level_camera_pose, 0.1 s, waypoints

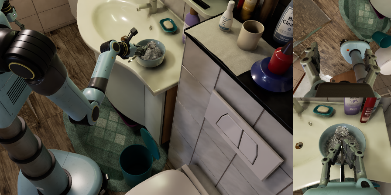R -13 930 980, 62 54 57, 67 1 -74, 5. L -655 913 1068, 0 100 0, 97 0 -23, 104. Camera 1827, 0 81 59, 100 0 0
R497733495562554557567501426005 L336728517500600500597500477104

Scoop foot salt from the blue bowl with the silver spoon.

R495731493566544561568501426000
